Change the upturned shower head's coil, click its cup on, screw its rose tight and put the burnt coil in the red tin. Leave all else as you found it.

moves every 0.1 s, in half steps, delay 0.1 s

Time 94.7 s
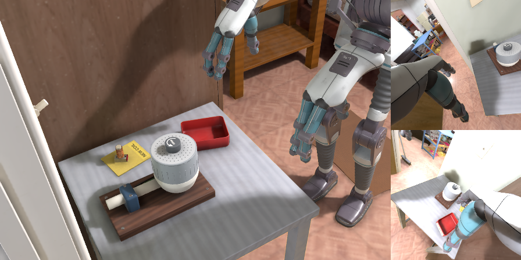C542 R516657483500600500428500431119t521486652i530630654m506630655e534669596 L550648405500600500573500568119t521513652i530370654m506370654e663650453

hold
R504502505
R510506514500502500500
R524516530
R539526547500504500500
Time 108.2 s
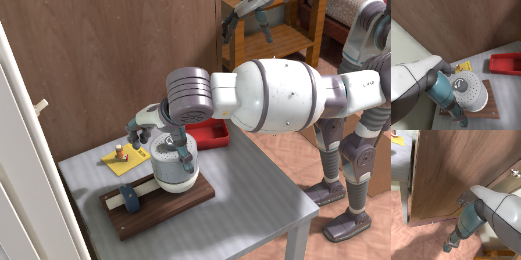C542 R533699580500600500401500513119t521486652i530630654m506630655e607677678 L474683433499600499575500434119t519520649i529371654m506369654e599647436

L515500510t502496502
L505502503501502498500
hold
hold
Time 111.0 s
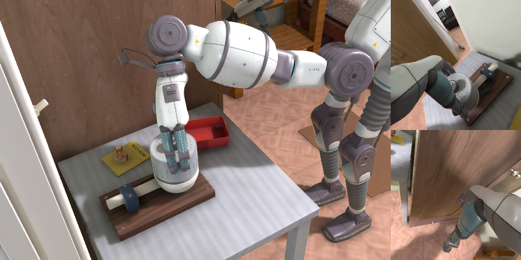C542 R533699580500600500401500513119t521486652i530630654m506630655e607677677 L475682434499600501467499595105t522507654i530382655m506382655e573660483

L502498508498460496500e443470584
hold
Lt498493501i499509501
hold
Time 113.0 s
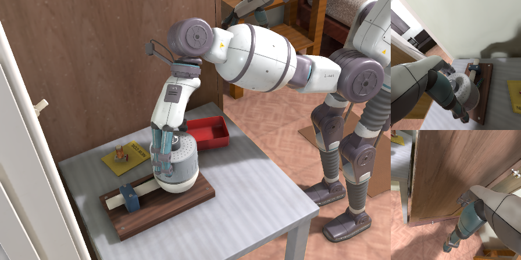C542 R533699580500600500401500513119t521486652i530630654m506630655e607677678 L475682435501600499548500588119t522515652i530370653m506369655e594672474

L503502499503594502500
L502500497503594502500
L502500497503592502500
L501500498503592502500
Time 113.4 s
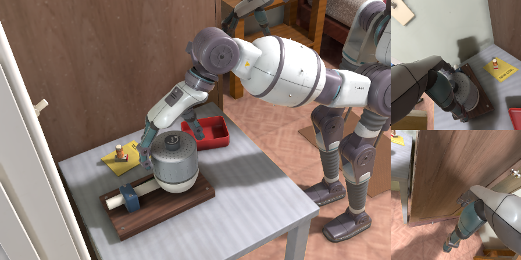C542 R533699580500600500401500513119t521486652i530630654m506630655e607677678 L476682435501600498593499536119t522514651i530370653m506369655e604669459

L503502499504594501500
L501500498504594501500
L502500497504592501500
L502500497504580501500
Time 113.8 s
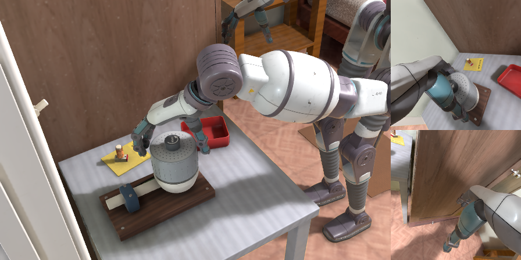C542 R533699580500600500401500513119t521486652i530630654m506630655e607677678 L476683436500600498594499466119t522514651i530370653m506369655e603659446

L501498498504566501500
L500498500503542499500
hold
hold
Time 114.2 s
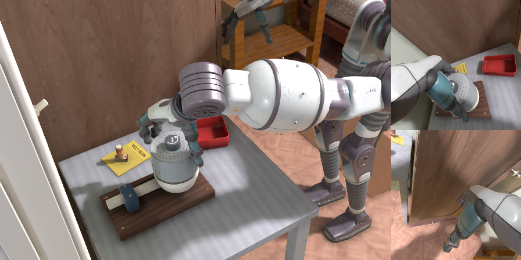C542 R533699580500600500401500513119t521486652i530630654m506630655e607677677 L476683435499600499573500432119t522514651i530370653m506369655e597653443

L501498498
hold
hold
Lt500497501m500501500
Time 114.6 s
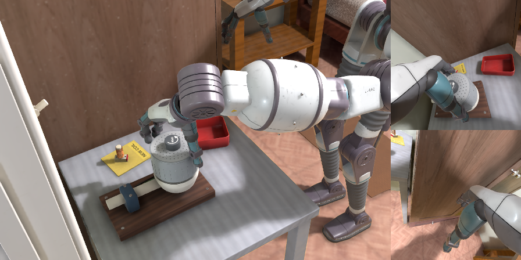C542 R533699580500600500401500513119t521486652i530630654m506630655e607677677 L476683435500600500573500432119t522514651i530370653m506369655e597652443

Lt500490502i500503501m500504500
Lt500489502i500507501m500508500
Li500510501m500510500
Lt499500500i500510500m500511500
L498500499500498500500i500504500m500505500
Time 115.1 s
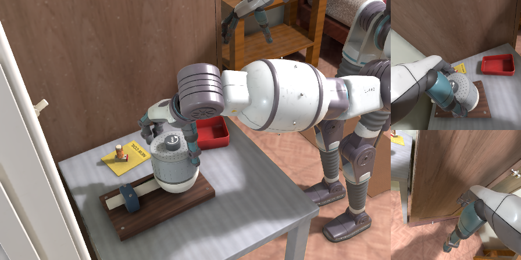C542 R533699580500600500401500513119t521486652i530630654m506630655e607677677 L476683435500600500573500432106t522505653i530379655m506379655e597652443

L497500501500494500500t500499500i500501500m500499500
L500500500500476500500t500492501i500501501m500499500
L500500500500454500500t500488502i500504501m500502500
L500500500500430500500t501488502i500507501e540546523
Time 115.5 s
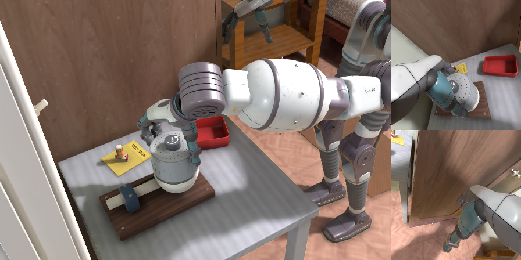C542 R533699580500600500401500513119t521486652i530630654m506630655e607677677 L476683435500600500581500442105t521505653i530380655m506380655e600656444

L499500502500414500500i499508501m500503500
L497502501499408502500m500504500
L497502501499406502500i499508501e513548556
L497502501497406501500
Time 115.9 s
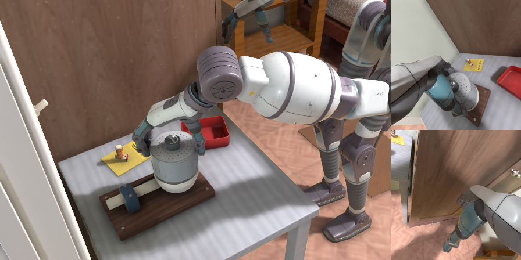C542 R533699580500600500401500513119t521486652i530630654m506630655e607677677 L476682435500600501600500502103t522504654i530380655m506381654e606666453

L497502501497406501500
L498500499497406501500
L498500499498408499500
L500500500497408498500e440500566
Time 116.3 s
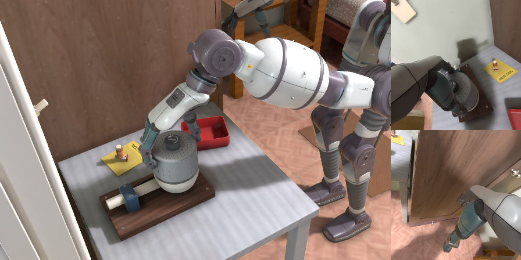C542 R533699580500600500401500513119t521486652i530630654m506630655e607677677 L476682435499600502575499566103t522504653i530381655m506381654e599672469

L499498502497406498500e442476519
L498498499497406498500e437460502
L499498497498406496500
L501496498499406497500
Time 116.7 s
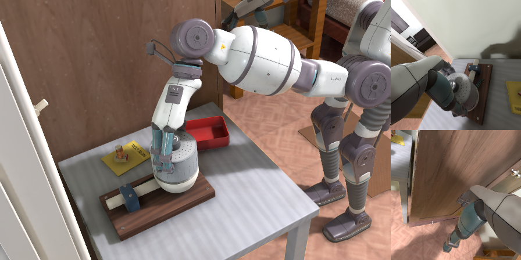C542 R533698580500600500401500513119t521486652i530630654m506630655e607677677 L475682435499600501514499599103t522505653i530381655m506381654e585666475

L500494500499410497500t499488501m500502500
L500494500498422496500e416454574
L502496501498440496500e424460591
L502496504499468497500
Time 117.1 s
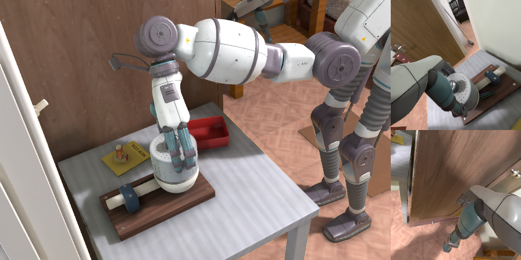C542 R533699580500600500401500513119t521486652i530630654m506630655e607677677 L475682434499600500454499589102t521504653i530382655m506381654e568657491

Le483488522
L502496501498498499500
hold
hold
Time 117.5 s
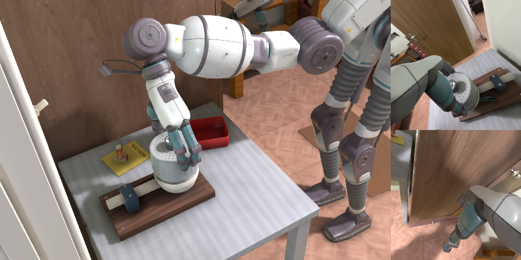C542 R533699580500600500401500513119t521486652i530630654m506630655e607677677 L475682434500600500445500584102t522504653i530381655m506381654e566656494

L502498501500500500500
hold
hold
hold
Lt499491501i499506501
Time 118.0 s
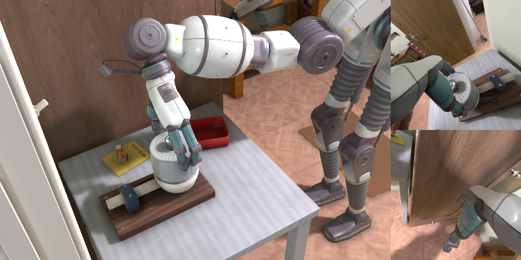C542 R533699580500600500401500513119t521486652i530630654m506630655e607677677 L475682434500600500445500584102t521504653i530381655m506381654e566656494

L502496501501502498500t500496500i500503500m500501500
Lt500501500i500499500m500499500
L502496501500502500500
Li500499500m500499500
L502498501500506500500t499500500i500499500m500498500e507504490
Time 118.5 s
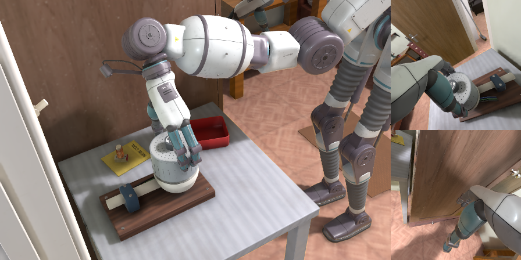C542 R533699580500600500401500513119t521486652i530630654m506630655e607677677 L475682434500600500446500584106t522506653i531379654m506380654e566656494

L500500500500524500500t499502500i500497500m500497500e527520477
L500500500500546500500t499505500i500494500m500494500
L503504499500566500500t500508499i499495500m500491500
L500502500502580501500i499494499e573552462
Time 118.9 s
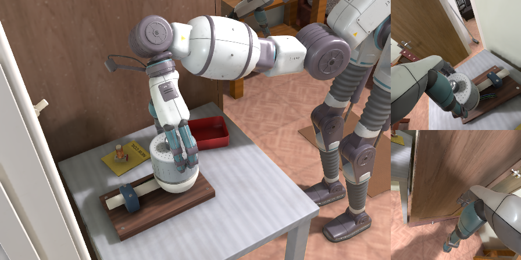C542 R533699580500600500401500513119t521486652i530630654m506630655e607677678 L475682434500600500468500595115t521510653i531374654m506375655e574663489

L500502500502586501500
L500500500502588501500
L502500501502588501500
L502502501502588501500e572520437
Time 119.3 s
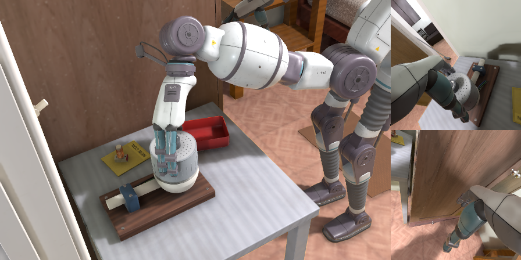C542 R533699580500600500401500513119t521486652i530630654m506630655e607677678 L475682435501600500532500595119t522514652i530370653m506370655e590671478

L502502501503586502500
L501502498503584502500
L501500498502574504500
L501500498503558502500
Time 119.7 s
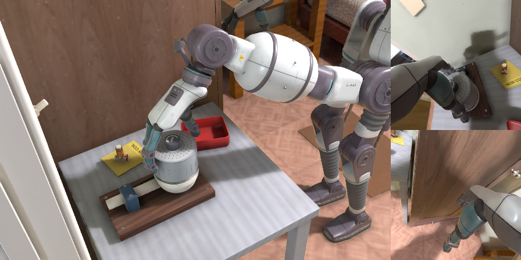C542 R533699580500600500401500513119t521486652i530630654m506630655e607677678 L476682435501600499582500557119t522514652i530370653m506370655e602671465

L501500498503532502500
hold
L502502501502502501500
hold
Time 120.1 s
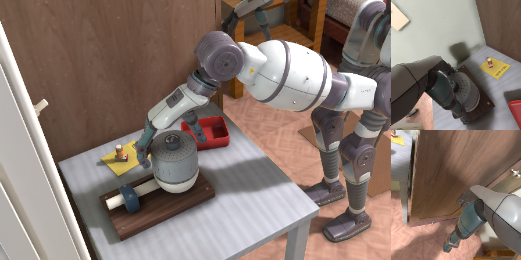C542 R533699580500600500401500513119t521486652i530630654m506630655e607677677 L476682435500600500592500539119t522514652i530370653m506370655e604671461

Lt500498501i500502501m500502500
Lt500495501i500505501m500505500
Lt500492501i500508501m500509500
L497500501500498500500t500490501i500510500m500510500
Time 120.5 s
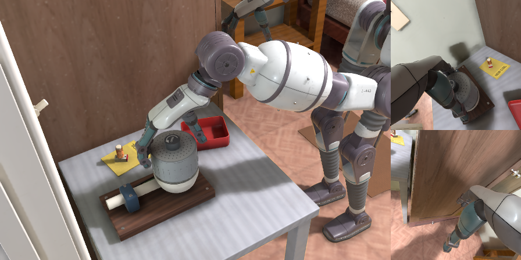C542 R533699580500600500401500513119t521486652i530630654m506630655e607677677 L476682435500600500592500539118t522512652i530374655m506373654e604671461

Lt500495501i500505500m500511500
Lt500499502i500499500m500505500
L498500499500496500500t500496503i500503501m499500500
L500500500500476500500t500492503i500506501m500501500
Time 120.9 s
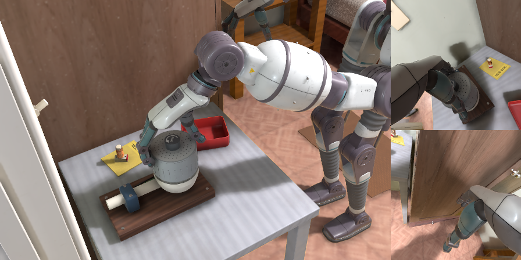C542 R533699580500600500401500513119t521486652i530630654m506630655e607677677 L476682435500600500592500540111t521511652i530378654m506381654e603671462

L500500500500454500500t500488503i500508501m500502500
L499500502500432500500m500503500
L499500502498418499500t501491502i499507501e459496540
L497500501498414499500i499508501m500504500e456480512
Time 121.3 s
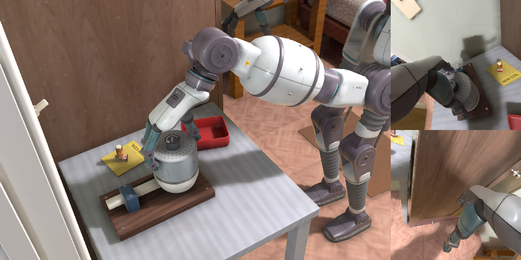C542 R533699580500600500401500513119t521486652i530630654m506630655e607677677 L476682435499600501569500572106t520506654i530380655m506380654e598672471

L498498499498412499500e446470505
L499498497499412497500t502493502
L498496499499412497500
L498496503498412496500e418460549
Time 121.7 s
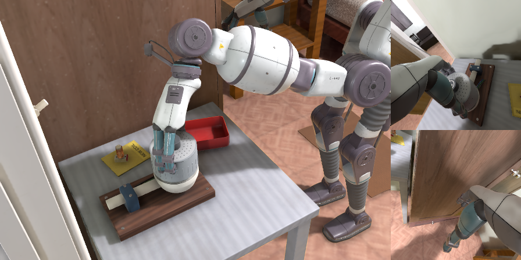C542 R533699580500600500401500513119t521486652i530630654m506630655e607677677 L476682434499600501511499599106t521508654i530381655m505382654e584666477

L499494502498416496500
L501494498498426499500e422454568
L500496500498442499500e428460589
L501500506499468497500e454474563
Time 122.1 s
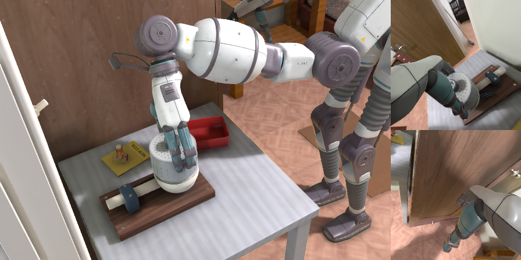C542 R533698580500600500401500513119t521486652i530630654m506630655e607677677 L475681434498600501454499589106t522508654i530381655m505382654e568657491

L501504506
hold
L501498498498500499500
L501498498
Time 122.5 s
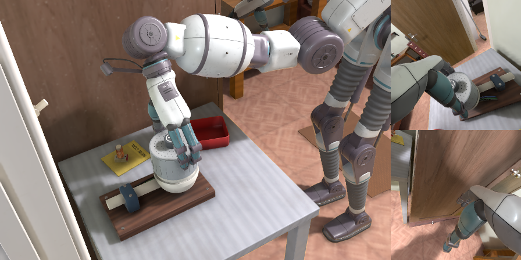C542 R533699580500600500401500513119t521486652i530630654m506630655e607677677 L475681434499600500446499584106t522508654i530381655m505382654e566656494

L500486500e493496507
L500470500e488492518
L504448498500506500500e486488522
L509434489500514500500e494494513
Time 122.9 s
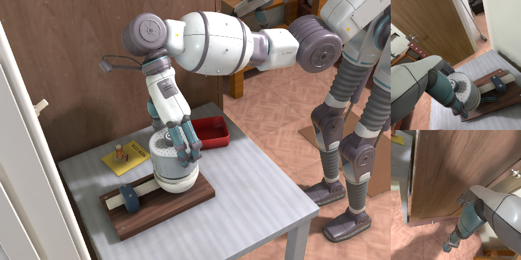C542 R533699580500600500401500513119t521486652i530630654m506630655e607677677 L476677434500600500446500584106t522508654i530381655m505382654e564655497

L526450471500532500500e532524466
L542482454498552499500e573556428
L551500445500562500500e592562414
L549498444502564501500e592552421
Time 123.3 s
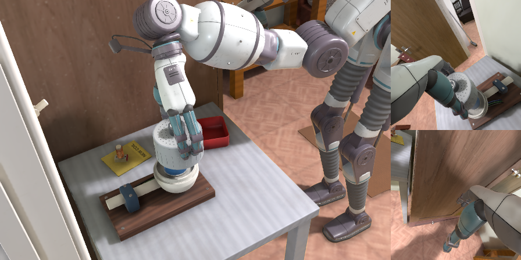C542 R533699580500600500401500513119t521486652i530630654m506630655e607677678 L482668427500600499473501596106t522508654i530381655m505382654e576663485

L549498446502564501500e590542432
L549504451500562500500t499492502m501502501e589536441
L547510450500562500500e590530442
L544524450502562501500
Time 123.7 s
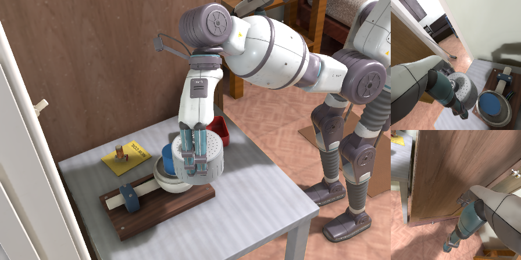C542 R533698580500600500401500513119t521486652i530630654m506630655e607677678 L492668416501600499521501598107t521508653i530381655m506381655e595671471

L537552457503554502500
L526576471502544501500
L513590487502530501500
L505590496502520501500
